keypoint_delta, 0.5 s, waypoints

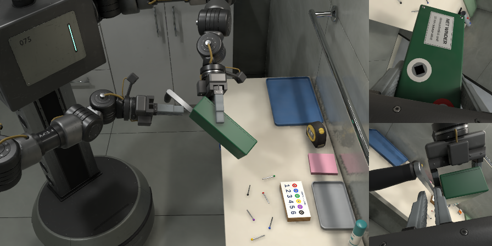R -65 757 856, 98 18 6, 18 -82 -55, 13. L 35 748 791, 1 56 -83, 19 -82 -55, 80. Camera 961, -5 68 73, 100 7 0

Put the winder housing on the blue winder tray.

R400494466488557539513440460 L519507529487515507515498503
